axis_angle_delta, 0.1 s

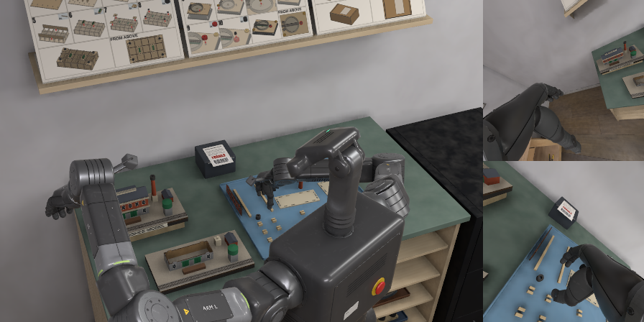R 492 -320 79, 2 -2 -100, 90 -43 2, 56, tips 15 11 124, 23 82 125, 7 82 125, -10 41 66, -21 39 59. L 382 395 501, 0 0 -100, -100 0 0, 96, tips 15 12 123, 21 -106 124, 4 -106 125, -13 -107 122, -28 -104 102. Base. Camera -587 888 1454, 56 -57 -60, -71 -71 1

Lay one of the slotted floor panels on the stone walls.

right position: -0.9 -6.6 -0.2; rotation: 0.16 0.42 -0.89 1.1; index: 0.0 0.0 0.0; middle: 0.0 0.0 0.0; ring: 0.0 0.0 0.0; little: 0.1 0.0 -0.1
left position: 0.0 0.0 0.0
base: 0.0 0.0 0.0
